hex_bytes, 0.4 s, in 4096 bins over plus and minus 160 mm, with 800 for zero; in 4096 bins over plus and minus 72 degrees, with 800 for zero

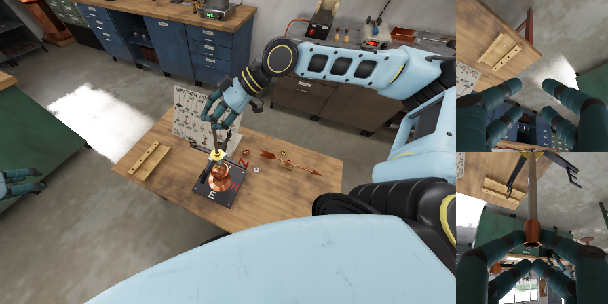R -51 312 311, -70 71 -8, 12 0 -99, 13, tips 19 -14 131, 19 15 131, -19 7 129, -19 -8 129. L -525 382 147, -17 87 47, -94 0 -34, 21, tips 19 19 131, 19 -19 131, -19 -19 131, -19 19 131. Base. Camera 780, 0 84 54, 100 0 0

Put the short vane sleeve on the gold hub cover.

A107F6A3B8008407FDFFF800800800800800800800800800800800800800804802800800800CEF800800800800800800800800800800800800800800800
